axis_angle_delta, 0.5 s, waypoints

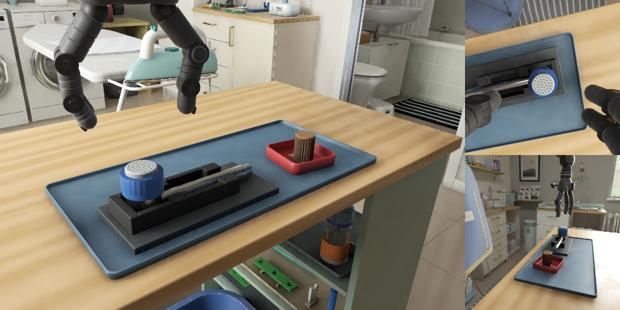R 571 177 174, 0 0 -100, 51 86 0, 97, tips 0 -61 177, 15 59 178, -15 59 178. Camera 208 477 321, 54 -73 -42, -80 -60 2

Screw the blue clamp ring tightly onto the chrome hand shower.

position: 0.1 -0.1 1.4; rotation: -0.06 0.99 0.11 0.2; gripper: 10.0; thumb: 0.0 -0.1 0.0; index: 0.0 0.2 0.0; middle: 0.0 0.2 0.0
